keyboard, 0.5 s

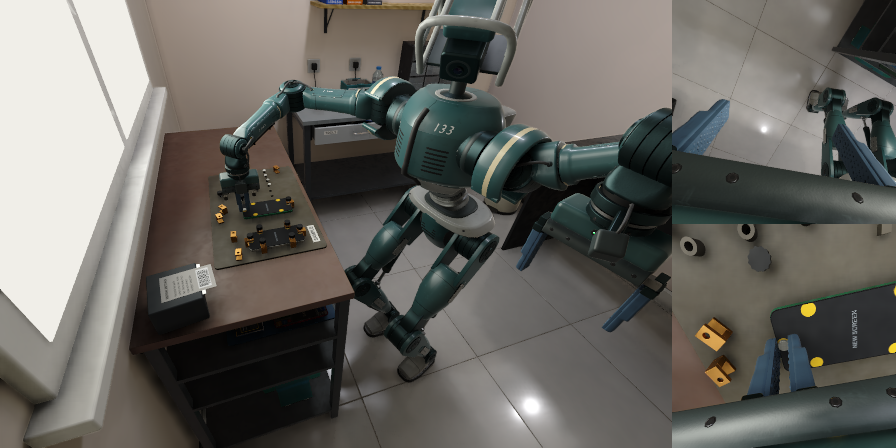R -273 614 846, 0 100 0, 95 0 32, 11. L 328 331 288, 0 100 0, -54 0 84, 110. Base. Camera 649, 2 62 78, 100 -4 0

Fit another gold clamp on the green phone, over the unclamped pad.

R> a1 r1 s1 z15
